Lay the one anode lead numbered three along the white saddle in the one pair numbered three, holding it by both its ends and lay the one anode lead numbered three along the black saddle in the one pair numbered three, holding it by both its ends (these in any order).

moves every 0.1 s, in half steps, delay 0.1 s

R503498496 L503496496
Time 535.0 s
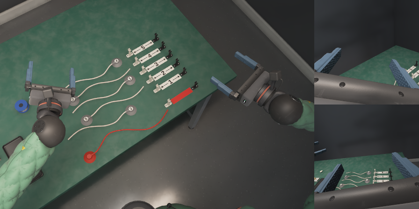C568 R563709367427510567568499574110e707774326 L432717367488511599591542506110e377738206

R488502498502502500500 L503498496502502498500
R469508502506506501500 L502500492509508498500
R444518505512506500500 L502504490513512496500
R427528506516506501500 L501508486516516493500
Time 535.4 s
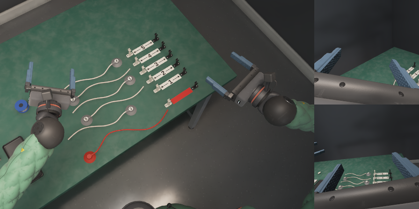C568 R559710368428507569569498572110e704774329 L432717366492507599591540505110e377741205

R417536508520502500500e427548550 L503512484518520491500
R411544506525496499500e423560546 L504514480518524491500
R413550505525490497500e436564534 L502522478516526493500
R416554503526484495491e442566525 L504530472512528492495
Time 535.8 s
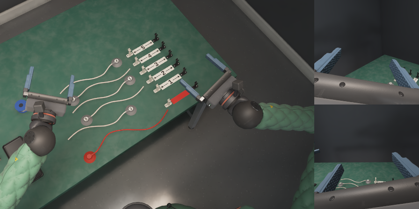C568 R542718370428498570569487571110e690782339 L432720364505496600594535496110e376755200

R414560503526478493500e454560517 L502540468506530491500
R416566501524474493487 L499550465499530494485
R429562498520474490500 L497554467495526497500
R443556499516474489500 L498552471488522498500e550386455
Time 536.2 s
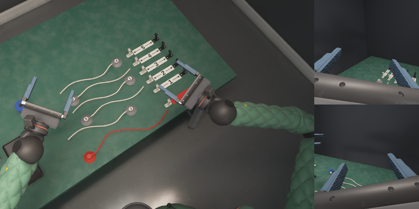C568 R521733371417490555555468577091e680794343 L432731357528491595592530476110e383756186

R447554499513474488489 L499554473484520499500e549378471
R449556500509472486500 L499558475479518504483e545382489
R447562498510470482490 L497562475474516505478
R450566496508468481500 L497564475472516507500e540384514
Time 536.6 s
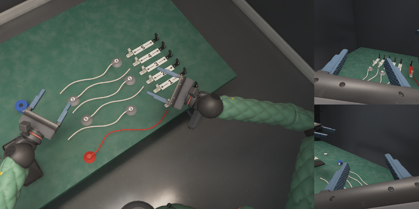C568 R508747371407494536535456583071e679789344 L431744352542503591587526459074e394733177

R456564495506470481492 L498560477474514507491e522426521
R466556495504474478500 L497552483476510507500e504466519
R470550496502478478500 L497546485476506507500e496484518
R475544495500480480493 L499542485478506508494e496480520
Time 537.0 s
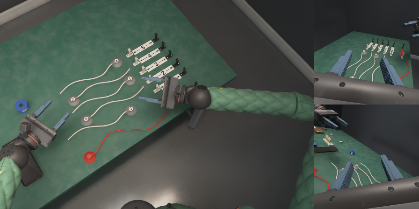C568 R499761371402507516510449585062e678763345 L430757348549522584582521447064e400717178

R478544496500480480500 L501542486478506508500e497474524
R480546496501480476496e424330481 L501542486476506509495e498466528
R480550496502480472500e407340477 L499546485473506511500e501458535
R481556494502480470500e387346473 L499550485473504513500e504454542
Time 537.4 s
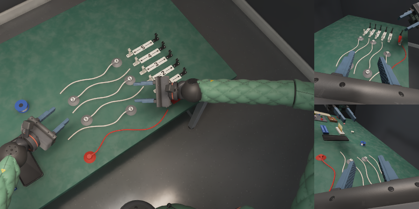C568 R493771370403523501489449585051e668729343 L430767345551540577578516440053e401712181

R487538495500486478500e416406483 L500536490480502508500e501462537
R497512495500494490500e471484502 Le498482522
Re502526513
Re509536516 L504494499500500502500
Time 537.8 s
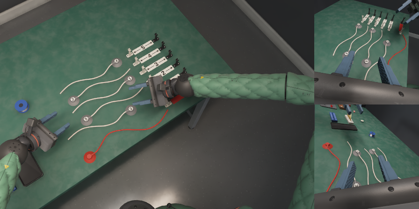C568 R491779370407535493475451583051e654710339 L429774344550550571577512437053e402705186

R500496498e507538516
Re507540516
Re507540516
Re509538514
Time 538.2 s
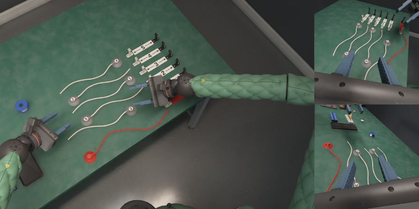C568 R491778370407535493475451583051e658718342 L429774344549551570577512437053e403704186

Re507538514
Re505538513 L503496496
Re504538513
Re504540513
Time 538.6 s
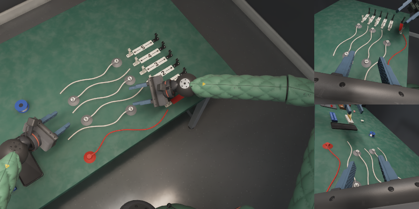C568 R491778370407535493475451583051e661725344 L430774344549551570577512437053e403704186

Re504542513
Re504544513
Re504546513
Re504550513
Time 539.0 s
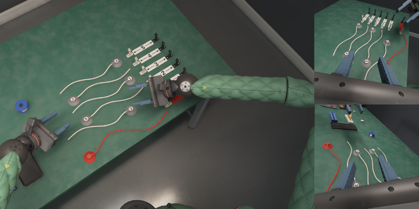C568 R491778370407535493475451583051e663732346 L429774344550551570577512437053e403704186

Re504552513
Re504558513
Re504562513
R501502496500498498500e497566514 L501502496498500502497
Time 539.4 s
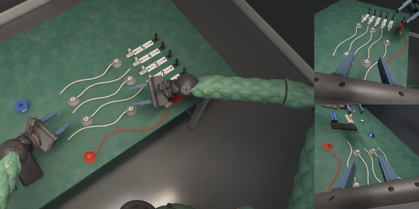C568 R491778370407535493475451583051e665742348 L429774344550551570577512437053e403704186

R495520495501494486500e480544516 L501520494489502506500e494480529
R489542496502488472500 L500540492478504510500e496460548
R487548495503486466500 L498550489473502513500e503442564
R491548496505488464500 L498552489472502517500e510434571
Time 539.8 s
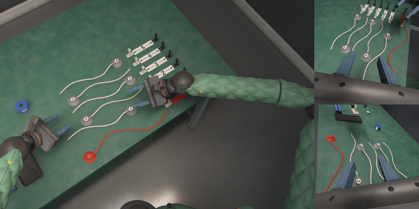C568 R489785370413548487463454581051e662749351 L429780343548561563575509435050e403700190

R495542497507490465500 L500548490472502517500e511434578
R497538495507492465500 L502546490474500517500e512436584
R498536498508494463500 L500546490474500517500e513438588
R498536498509494463500 L500546492474500519500e514442595
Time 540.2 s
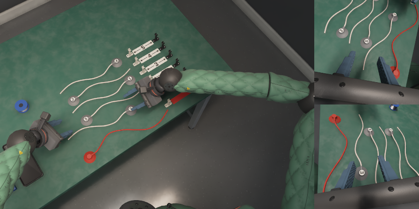C568 R488795369430570484446463576051e650737351 L429792342539578549574505433050e407685204

R500534498511496464500 L499546494474498519500e514446601
R502530498511498464500 L501544496476498520500e514452601
R502522498510500469500 L501538496480498518500e514460595
R502518498509500475500 L503530496485498513500e508472581
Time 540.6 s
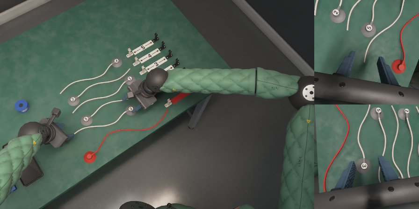C568 R487803370452587489436474572051e635722349 L428803341527591533574502433050e412673222

R500518498505500485500 L505524497e494492558
R499520496 L504522499e480510537
R499512496502500498500 L502514498500500502500e481514525
R500502498 Le486508518
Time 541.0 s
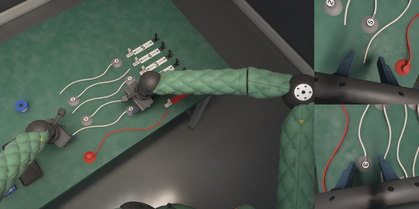C568 R487808369460591491433478571051e627716348 L429809341523593528574502433050e412670232

hold
hold
hold
hold
R501496496 L500494498
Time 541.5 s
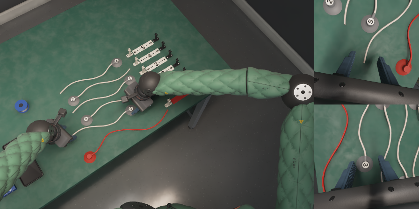C568 R487808370460591492433477571051e626716347 L429809341522593528574503433050e412670233

R501494496
hold
hold
hold
R494508491500500500467 L498504491500500500468
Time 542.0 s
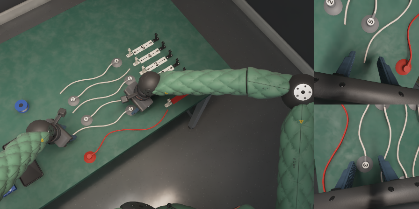C568 R487807369460591492433477571051e626716347 L429808341522593528574503433050e412670233

R483520482500498500500 L495514487e476520505
R477530481500496500500 L496526489e465530509
R477534483500494500500 L500532498e467524530
R484530489 L505532503
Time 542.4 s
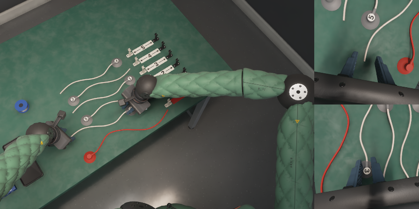C568 R484812367460591491432478570018e622718348 L428812340522593528574502433029e409674232

R489524492500498500500 L509528506500498500500
R493516493500498500500 L507520504
R495508493 L506512501
hold
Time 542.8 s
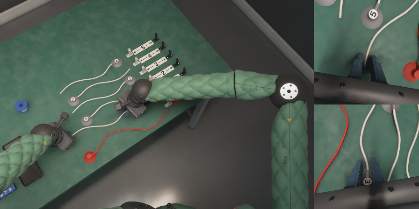C568 R481818365461591490430478568018e619721350 L429819341522593528575502434018e406675239

R501498496 L502502498502500500500
hold
R502498498500500500482 L502500498500500500482
hold
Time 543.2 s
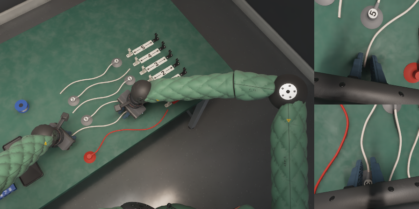C568 R480818365461591490430478568018e618722350 L429819341522593529575503434018e406675240

R500496498
hold
hold
hold
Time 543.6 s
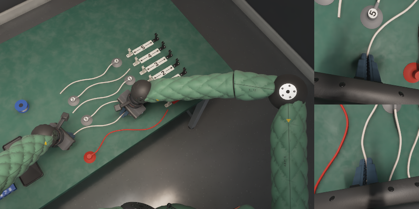C568 R480819365461592490430478568004e618722350 L429819341522593528575502434003e406675240

R502478498 L500480500
R502456498 L502458500
R504434499 L504434499e496512450
R509424504 L509420504e481532431
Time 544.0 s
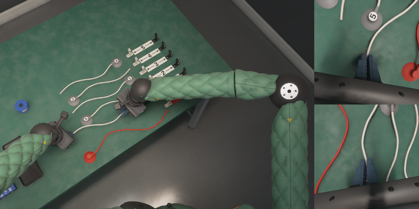C568 R480814365461591490430478568004e619720349 L429816341522593528575502434003e407674236

R518416520 L521412518502502500500e465550442
R533424539500502500500 L533418537502504502500e448562473
R547444562500504502500 L548438555502504502500e434568515
R556464577500504502500 L562456568504506503500e423578550
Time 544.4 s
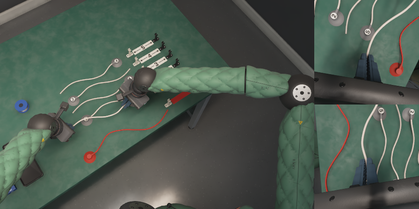C568 R484798370461592490431478569004e625715347 L433798346521593529574504433003e403682223

R561478584502504502500 L569472573504506503500e433564580
R560488577502506500500 L565486570503506505500e460530598
R562492578502506500500 L566492566505508505500e482506609
R564494578502506502500 L568494565507508506500
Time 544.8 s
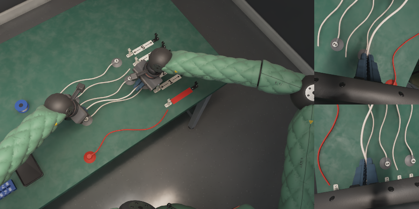C568 R497793388460591492434477571004e636718347 L447792361520594529571507430003e391693236

R565496583502508502500e527530508 L570496567507508506500
R563498584502508502500e519526506 L568498569505508505500
R559496581504506503500 L564498566505508503500
R561496582504506501500 L564498566507508504500
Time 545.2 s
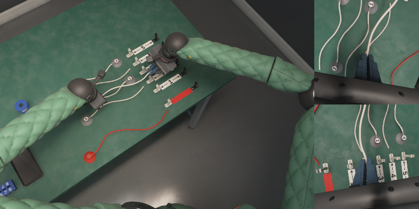C568 R509793404458591494437476574004e643722348 L460792374517593531567512427003e392691259

R563496580502506500500 L564496566507508506500e528490612
R563496580502506502500 L566496568505508505500e538484614
R563500580502506502500 L566498568504508503500e545486611
R563502580502506500500 L566502568504506503500e549488610
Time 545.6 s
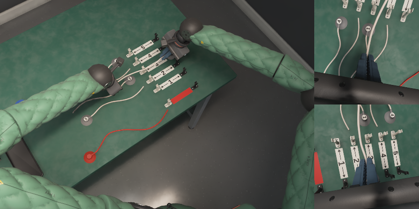C568 R524793424456590497441474576004e648728349 L475792392515593534561518423003e398687281

R560508575502504500500 L562510568504504503500e554490607
R557518571 L556518564504504503500e559492604
R548530555502502500500 L545528552
R535534540 L532536535e525522579
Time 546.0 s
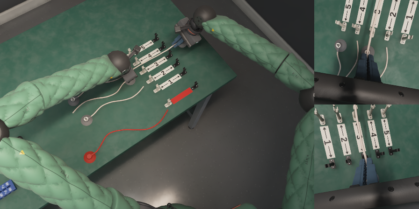C568 R535795440456590499443473578004e649735351 L488794405515593535558520421003e410683301

R520530520 L517532516e501536557
R507522506 L504524503e492536539
R502510498 L499510496e495524525
Le502512521
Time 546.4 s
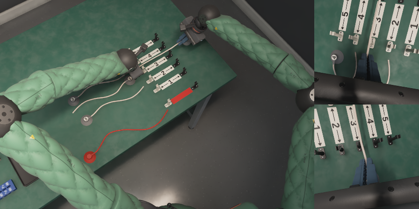C568 R541803448455590499444473578004e650740352 L494802413515592535557521421003e412687310

L501496496
hold
hold
R502496498
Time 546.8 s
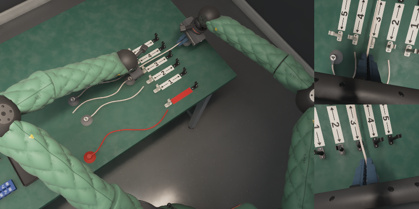C568 R541803447456590500444472578004e650741352 L494803413515592536557521421003e412688311

hold
hold
R502506498 L497506495
R500516498 L497516495
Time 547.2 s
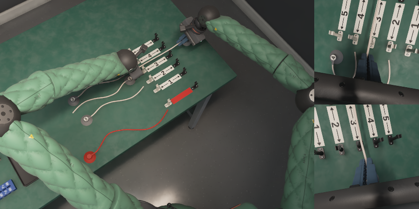C568 R541804447456590499444473578004e650741352 L494803413515592536557521421003e412688311

R500520498 L497522495
R500518498 L497520495
R503518496 L497518493
R503514496 L499516494
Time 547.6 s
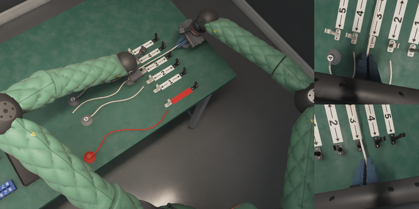C568 R541808448455590500444472578004e650743353 L493807413515592536557521421003e412689313

R502508498 L501512494500494500500e511508525
L504508493500486500500e511508525
R501500496 L506506491500478502500e511512529
L506504491500476502500e519504528
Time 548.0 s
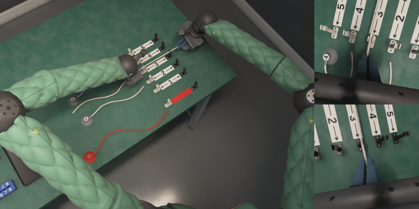C568 R541811447455590499444472578004e650745353 L494810412514592536561521424003e413689315

L505500495
L503496496500496500500
L501496496
hold
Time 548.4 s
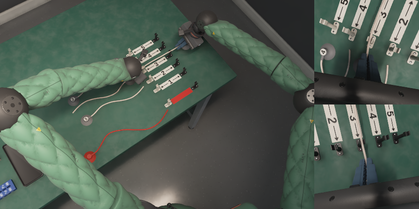C568 R541811447456590500444472578004e650745353 L495811412509592538569521431003e415689317

hold
hold
R502496498500500500540
R502496498500500500540
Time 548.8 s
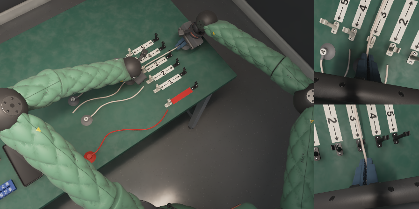C568 R541811447456590500444472578004e650745353 L495811412509592538569521431003e415689316

R503498496500500500540
R501498496500500500539
hold
hold
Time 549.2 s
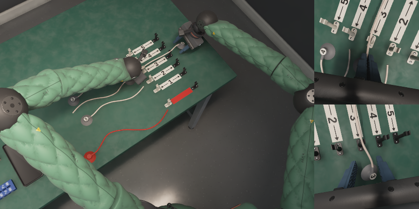C568 R541811447456590499444473578047e650745353 L495811412509592538569521431003e415689316

hold
hold
R505488497 L500498498500500502540
R511476498 L500498498500500502540
R521460498e496490499 L503496496500500500540
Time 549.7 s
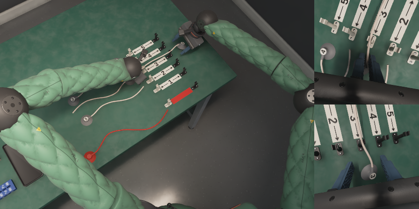C568 R541810447456590499444473578060e650745353 L495812412509592537569521431023e415688317

R527446497 L503496496500500500527
R531436496 L501490494
R531436496 L500480490
R527442497 L498458481
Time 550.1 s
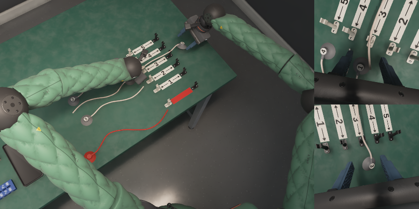C568 R547799447456590500444473578060e653739351 L495811411509592537569521431061e415688317

R521454498 L494430470
R515464497 L493414466
R513472496 L493414466
R511482498 L497438475
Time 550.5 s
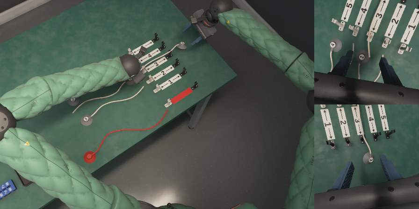C568 R551790447456590500444473578060e656735349 L493796405509592538569521431061e410686306

R506492499 L500472488
hold
hold
hold
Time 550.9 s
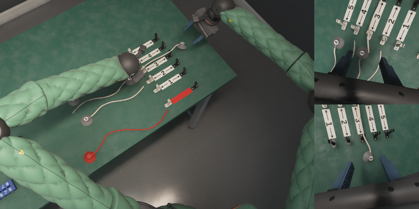C568 R552789448456590499444473578060e657734349 L493791403509592537569521431061e408685300

hold
R501494494
R501494494 L501494494
R503494495
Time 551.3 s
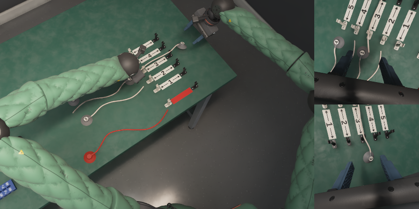C568 R552788447456590499444473578060e657734349 L493791403509592537569521431061e408685300

hold
hold
hold
hold
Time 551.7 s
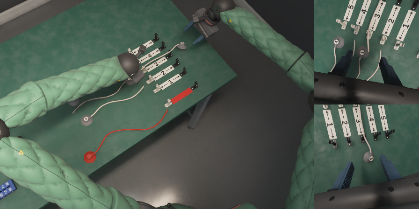C568 R552788447456590499444473578060e657734348 L493790403509592537569521431061e408685300

hold
hold
hold
hold
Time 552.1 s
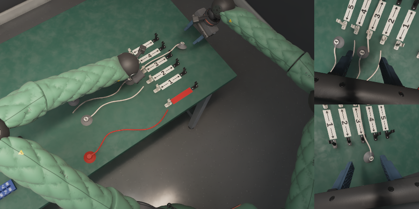C568 R552788447456590499444473578060e657734348 L493790403509592537569521431061e408685300

hold
hold
hold
hold
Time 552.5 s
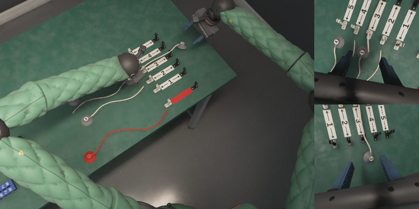C568 R552788447456590499444473578060e657734348 L493790403509592537569521431061e408685300

done
